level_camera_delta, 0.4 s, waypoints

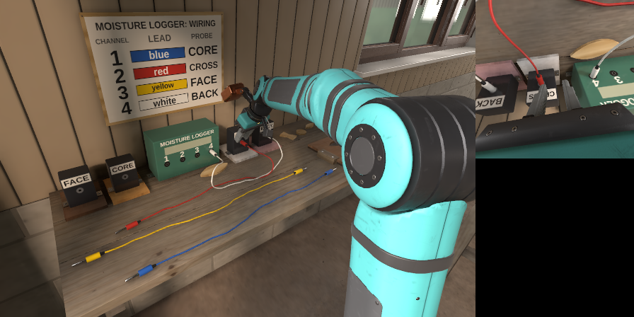R 24 431 875, -34 86 38, -75 0 -66, 30. Camera 540, 1 51 86, 100 -2 0

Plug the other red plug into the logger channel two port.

R400504386499439499500
